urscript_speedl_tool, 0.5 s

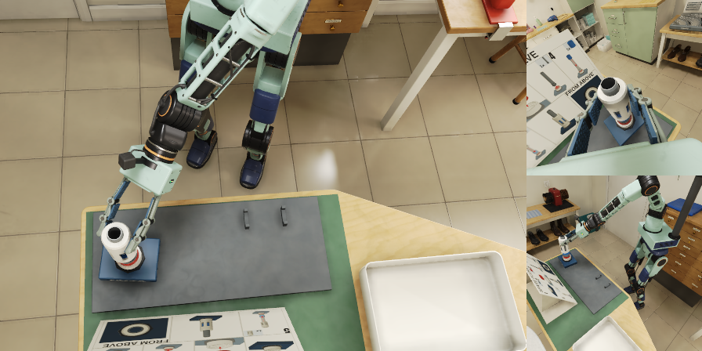R -188 1012 284, -41 55 -73, -86 2 50, 55. Camera 1216, 9 92 39, 99 -10 0

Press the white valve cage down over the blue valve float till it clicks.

speedl(in_tool([-0.002, 0.001, 0.000, -0.04, -0.05, -0.06]), a=5)
rq_move(171)
